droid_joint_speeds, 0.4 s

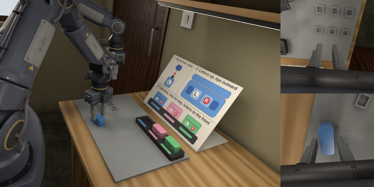R joints -54 52 -25 100 4 43 101, 399 43 49, 0 0 -100, 93 37 0, 39. L joints -2 33 14 86 -29 70 26, 507 165 170, 0 0 -100, 0 100 0, 20. Torso joints 440. Base. Camera 131 -673 531, 49 76 -43, 87 -48 13

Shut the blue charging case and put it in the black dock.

[0.05, 0.06, 0.03, 0.02, 0.02, -0.10, -0.03, 0.72, 0.00, 0.00, 0.00, 0.00, 0.00, 0.00, 0.00, 0.82, 0.000, 0.000, 0.000, 0.000]
